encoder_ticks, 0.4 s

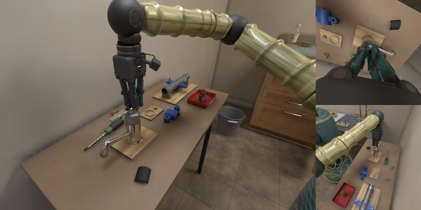R joints 113 31 88 106 -69 -94 -109, 655 -2 959, 1 0 -100, -8 100 -1, 9. Torso joints 415. Camera 351 297 1199, 49 -70 -52, -82 -58 0
3331,2397,3053,3251,1261,975,810,9,415

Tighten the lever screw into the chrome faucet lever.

3375,2383,2995,3241,1292,1014,1306,0,416
